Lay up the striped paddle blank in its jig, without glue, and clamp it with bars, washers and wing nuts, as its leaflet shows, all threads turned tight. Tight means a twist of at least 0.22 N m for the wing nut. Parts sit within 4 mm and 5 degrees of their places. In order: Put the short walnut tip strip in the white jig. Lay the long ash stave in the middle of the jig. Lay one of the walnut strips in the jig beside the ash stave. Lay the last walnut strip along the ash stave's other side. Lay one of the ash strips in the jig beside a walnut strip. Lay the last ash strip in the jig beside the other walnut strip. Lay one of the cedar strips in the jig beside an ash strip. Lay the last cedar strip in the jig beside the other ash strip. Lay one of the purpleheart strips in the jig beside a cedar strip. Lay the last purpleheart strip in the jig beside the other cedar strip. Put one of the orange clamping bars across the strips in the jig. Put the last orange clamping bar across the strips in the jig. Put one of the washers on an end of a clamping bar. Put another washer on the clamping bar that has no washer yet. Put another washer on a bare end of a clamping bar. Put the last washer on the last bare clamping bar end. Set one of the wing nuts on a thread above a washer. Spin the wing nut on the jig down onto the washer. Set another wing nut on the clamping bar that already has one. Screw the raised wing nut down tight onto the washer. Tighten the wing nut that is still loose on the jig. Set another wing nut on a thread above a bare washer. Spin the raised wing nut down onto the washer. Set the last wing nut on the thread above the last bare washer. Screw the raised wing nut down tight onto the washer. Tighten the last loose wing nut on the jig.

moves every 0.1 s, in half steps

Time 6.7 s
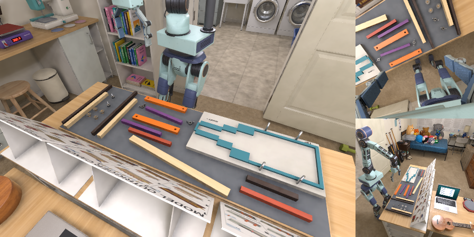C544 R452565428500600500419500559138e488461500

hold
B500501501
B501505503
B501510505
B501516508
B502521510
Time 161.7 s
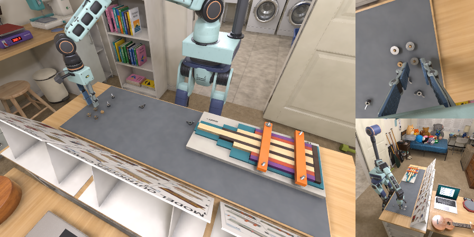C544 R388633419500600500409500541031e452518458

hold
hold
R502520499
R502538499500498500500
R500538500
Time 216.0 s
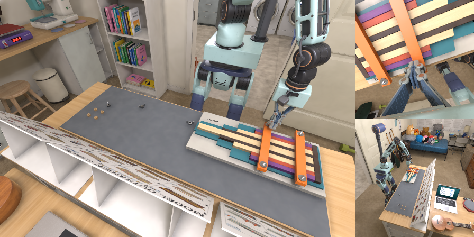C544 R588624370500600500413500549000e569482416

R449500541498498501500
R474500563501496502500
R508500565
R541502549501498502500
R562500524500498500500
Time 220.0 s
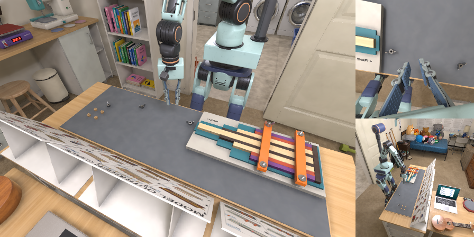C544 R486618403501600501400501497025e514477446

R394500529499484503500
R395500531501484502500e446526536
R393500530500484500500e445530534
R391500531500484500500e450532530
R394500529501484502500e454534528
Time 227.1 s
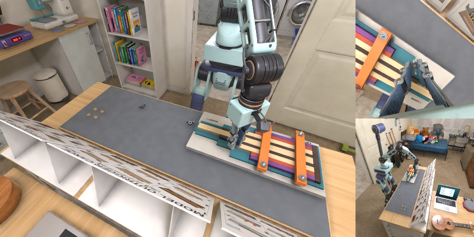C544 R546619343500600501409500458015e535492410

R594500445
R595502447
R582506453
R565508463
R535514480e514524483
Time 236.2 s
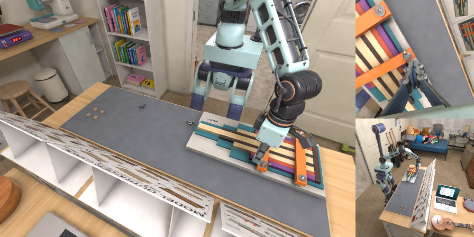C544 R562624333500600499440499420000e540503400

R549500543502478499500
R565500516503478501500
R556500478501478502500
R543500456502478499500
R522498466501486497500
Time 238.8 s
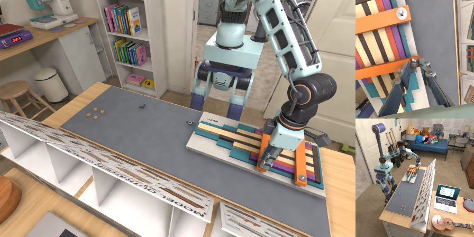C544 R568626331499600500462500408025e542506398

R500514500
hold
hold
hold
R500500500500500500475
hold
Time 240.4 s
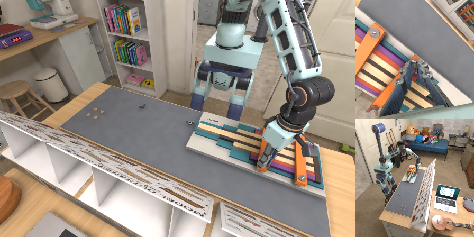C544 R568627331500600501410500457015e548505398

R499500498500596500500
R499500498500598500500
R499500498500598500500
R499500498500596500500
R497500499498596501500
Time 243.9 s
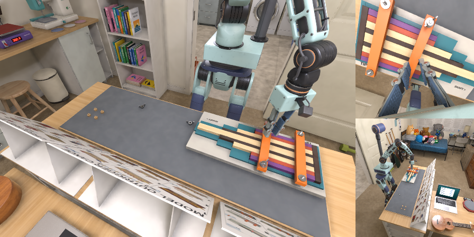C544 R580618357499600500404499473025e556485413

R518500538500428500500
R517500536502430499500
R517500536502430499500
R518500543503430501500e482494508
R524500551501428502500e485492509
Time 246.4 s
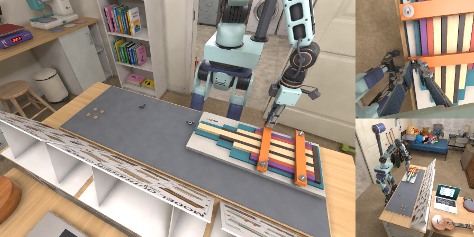C544 R589627377499600500473500404016e554485412

hold
hold
R500498500500504500500
R500498500500534500500
R500498500500568500500
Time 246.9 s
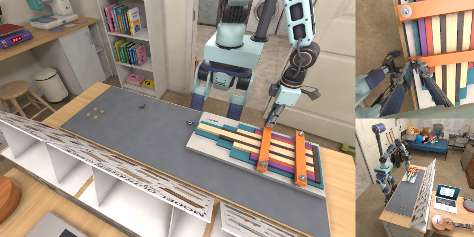C544 R589627377500600500463500407016e555485413

R500500500500584500500
R500500500500586500500
R500500500500586500500
R500500500500582500500
R500500500500566500500
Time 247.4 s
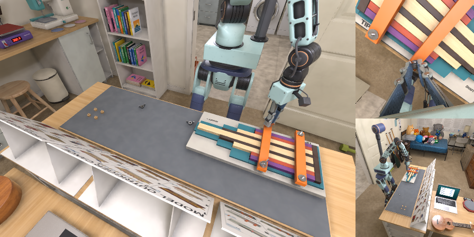C544 R589627377500600500409500459015e563483415

R500498500501542502500
R500498500501522502500
R499498498500510500500
hold
hold
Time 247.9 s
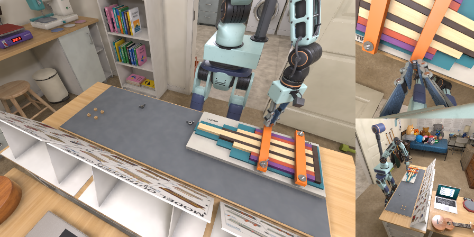C544 R589627377499600501403500477015e565482416

R500498500500504500510
hold
R500500500
R500502500500500500500
R496490502
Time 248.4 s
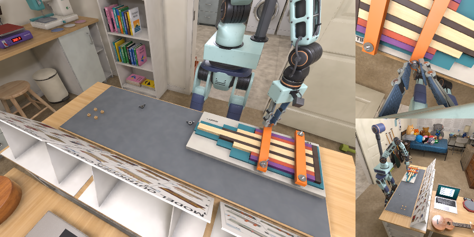C544 R589627377499600500402500478025e565482416

R489468505
R467454511500504500500
R437454521500512500500
R412468528500520500500
R402484530500524500500
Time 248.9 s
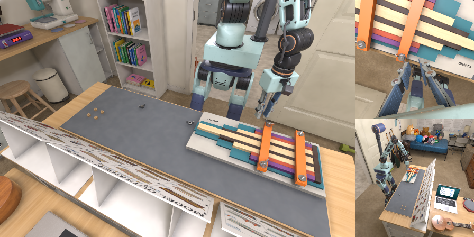C544 R577617381500600500401500486025e558474426

R400496531500524500500
R400500531502524499500
R399500534503526501500
R398500532501528502500
R398500532501528502500
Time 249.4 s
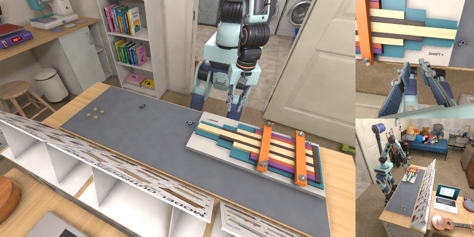C544 R550617390500600500401500510025e546471433

R398500532501526502500
R398500532501526502500
R398500532500526500500
R398500532500526500500
R398500532501526502500
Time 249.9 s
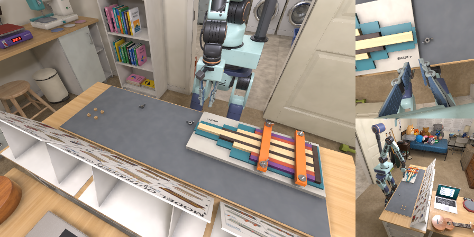C544 R522617399501600500406501534025e535470440

R398500532501526502500
R398500532501526502500
R401500533501526502500e456510520
R399500534501528502500
R399500534501526502500
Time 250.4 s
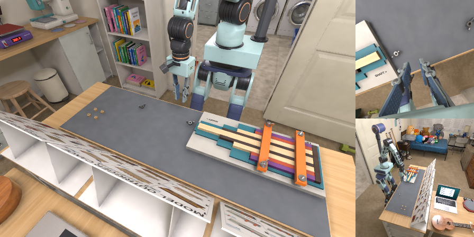C544 R495617408501600500418500557025e523473445

R400500531501526502500
R400500531500526500500
R398500532498526501500
R397500535499526503500
R401500533501526502500
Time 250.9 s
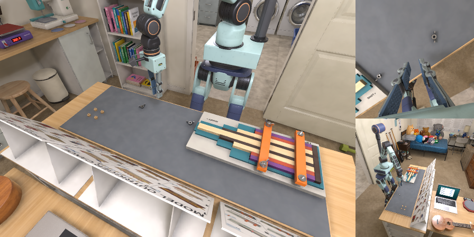C544 R468617417501600500434501575025e511478449

R404512531501526502500
R410530529500522500500
R435548521500516500500
R467558509
R492554502
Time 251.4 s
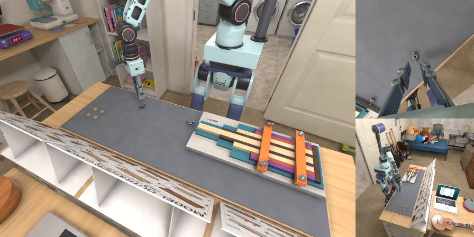C544 R448626423502600500448501585025e498489448

R502536499
R502520499
R502508499
hold
hold
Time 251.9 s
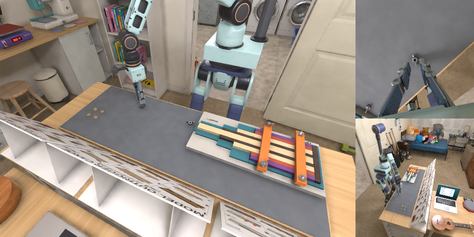C544 R448631423501600500447500585025e496492447

R500516500
R499534498
R499542498501500502500
R500540500
R503530501
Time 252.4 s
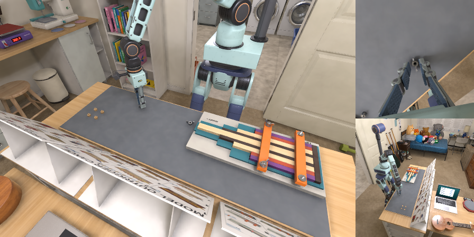C544 R448639423500600501447500585025e492497445

R500518500
R499508498
R499504498
hold
hold
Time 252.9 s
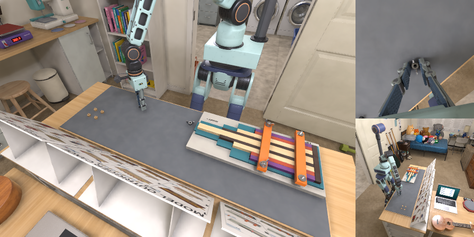C544 R448642423500600501447499585025e491499444

R500498500500500500475
hold
hold
hold
hold
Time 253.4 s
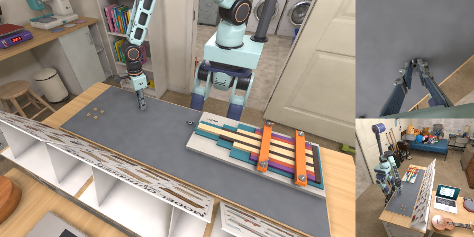C544 R448642423500600501447499585016e491499444

hold
R500496500
R500476500
R502450499
R515422495
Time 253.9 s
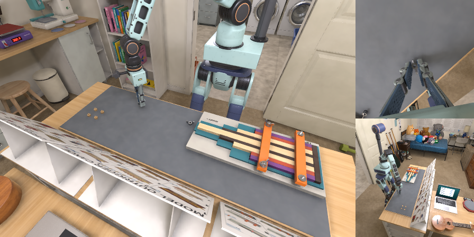C544 R448634422500600500447499585015e494495445

R533410489
R560422481499494498500
R582448473499488498500
R597474466502484499500
R605490465502486499500
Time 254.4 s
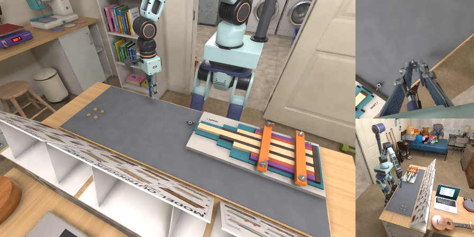C544 R468619416499600500440499580015e510480446

R607498464501486497500
R607500464499486498500
R605502465499488498500
R605500465499488498500
R605500465499486498500
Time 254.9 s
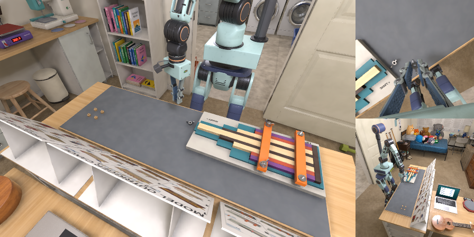C544 R497619406500600500431500572015e524474441

R605500465502486499500
R604500463502488499500
R605500465499488498500
R605500465499486498500
R605500465499486498500
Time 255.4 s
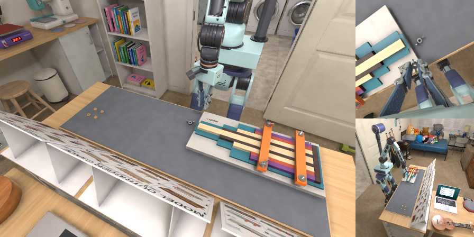C544 R525619396499600500422499563015e538472435

R605500465499488498500e540500481
R605500465499488498500e540502481
R605500465499486498500e545504479
R607500464500486500500e547506478
R607500464500486500500e547508478
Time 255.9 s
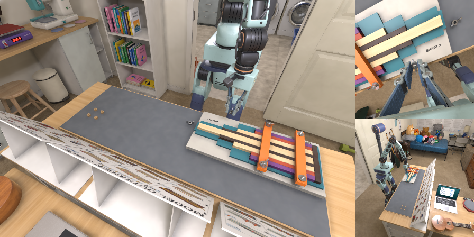C544 R553619386499600500415499553015e551472430

R605500465501488497500e547512478
R605500465499488498500e545514479
R605500465499486498500e544514480
R605500465499486498500
R605500465499488498500
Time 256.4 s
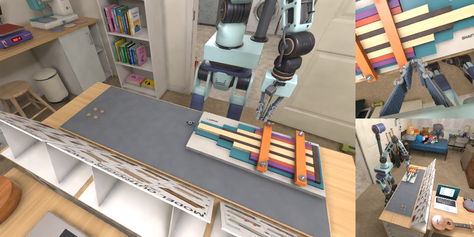C544 R582619377499600501409499542015e564476423

R603500465499488498500
R605500465499488498500
R605500465500490500500
R603502465500490500500
R589504469
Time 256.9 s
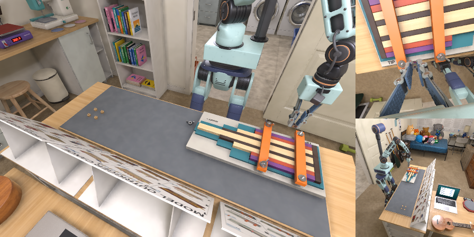C544 R609620367499600501406499533014e578484417

R570508476499496498500
R541514488
R512518497
R500512500
R497504499
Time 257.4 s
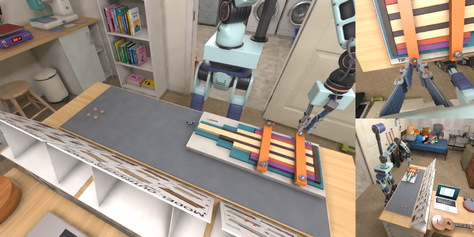C544 R617623365500600501405499532014e583489414

hold
hold
R500504500
R500506500
R500506500
R498506501
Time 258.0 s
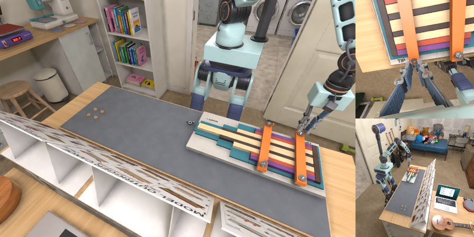C544 R617624365500600501405499532014e584489413

R498508501
R500510500
R500510500
R500508500
R500504500
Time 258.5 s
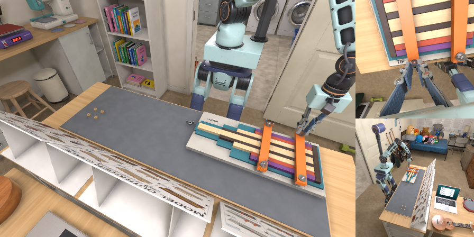C544 R617626365500600501405499532015e584490412

R500500500500508500500
R499500498500546500500
R499500498500586500500
R499502498500606500500
R499502498501610502500
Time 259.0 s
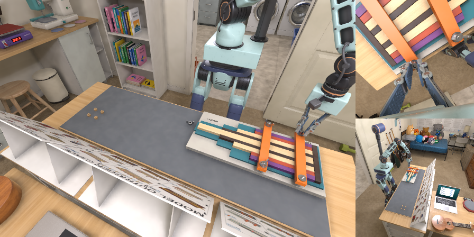C544 R617626365500600501435499576014e589490415

R499502498499608503500
R499502498499600503500
R499500498498566501500
hold
hold
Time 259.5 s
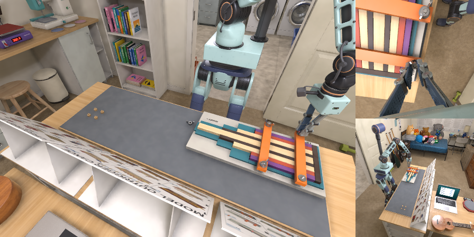C544 R617626365500600501499499600014e595490418

hold
R499500498500500500510
R499500498501500502508
hold
hold
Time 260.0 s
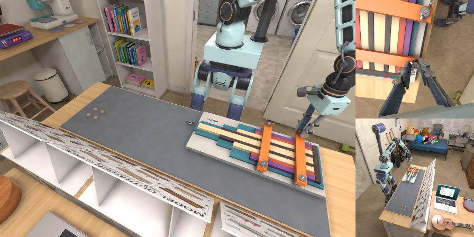C544 R616626364500600501500499600023e596491418

R501494502
R503480501498500501500
R503472501
R501474502
R498486501
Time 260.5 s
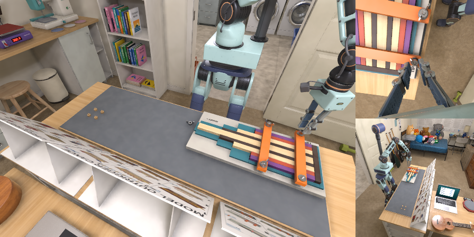C544 R617621365499600500499500600023e595488421

R499494498
hold
hold
hold
R495500513500500500477
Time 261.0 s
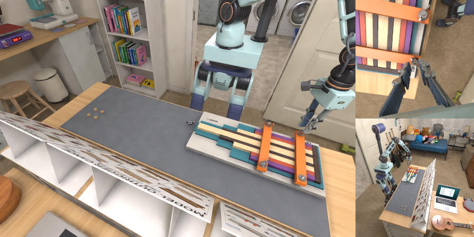C544 R617621365499600500499500600023e595487421

R490500527
R488500532
R488504527
R493512514
R503516505500498500500
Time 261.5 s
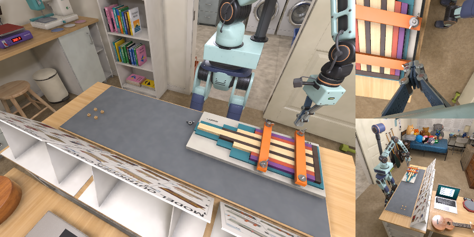C544 R614622371499600500499500600000e594485424

R530512497500494500500
R552508493500490500500e518518492
R551504472500488500500
R530502446500488500500
R498500435499486498500
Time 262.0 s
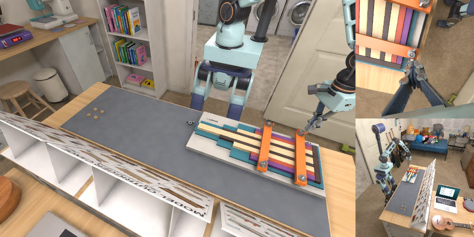C544 R624624363499600500489500599000e598490420

R469500442499486498500
R441500472500486500500
R431498499498488501500
R443500533497488499500
R470500558500486500500
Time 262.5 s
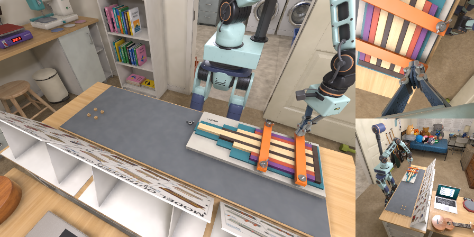C544 R610624362500600499477501597000e590489417

R504500565501486502500
R535500556501488502500
R560500529503488501500
R568500499502486499500
R554502464500486500500
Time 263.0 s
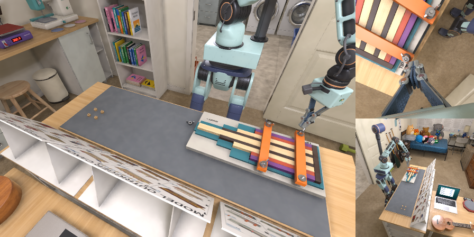C544 R621624370499600500465500594000e594487421

R530502442500486500500
R496500435499486498500
R464500446499488498500
R439500473499488498500
R433500503500488500500
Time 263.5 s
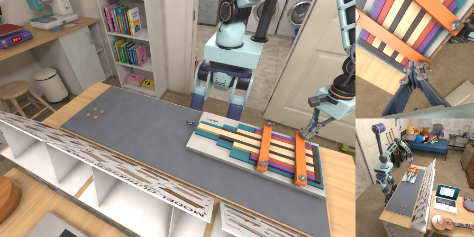C544 R615624358500600500454500589000e591492414

R447500538500486500500
R472500559498486501500
R506500565501488502500
R540500552501488502500
R560502525501486502500
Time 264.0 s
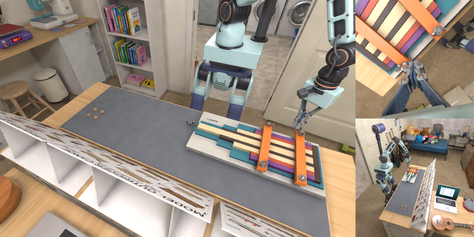C544 R615624371499600499444500583000e589485420

R567500497500486500500
R552500460502486499500
R529500438502486499500
R490500436500488500500
R459500449499488498500
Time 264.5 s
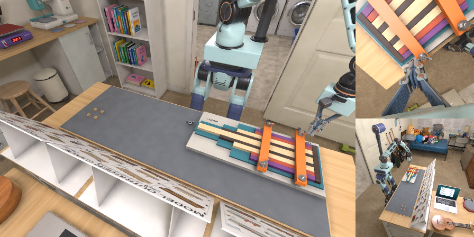C544 R622624360499600500434499575000e593492415

R438500476499488498500
R435500506499488498500
R451500541498486501500
R473500561498486501500
R512500563500488500500
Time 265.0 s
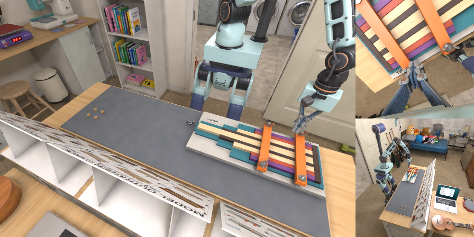C544 R610624367500600499426501567000e585487416

R541500551503488501500
R563502526503486501500
R566500491500486500500
R549500458500488500500
R524500438500488500500
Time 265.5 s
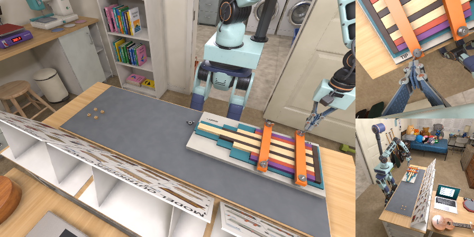C544 R624624366499600500418499557000e591489417

R486502436500486500500
R456500448499486498500
R439500478499488498500e453494484
R434500511500488500500
R453500542500486500500
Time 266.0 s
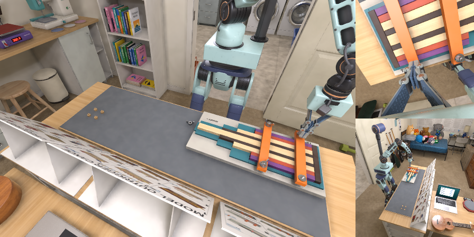C544 R611624360500600500412500547000e583491412

R478500557500488500500
R496498539
R500494513501498502500
R499486498
R499478494
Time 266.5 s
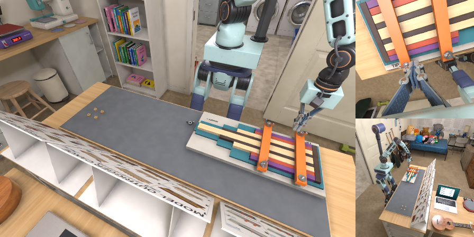C544 R610622366499600500410500543000e581486416

R500484496
hold
R500500500
hold
R496498502500498500525
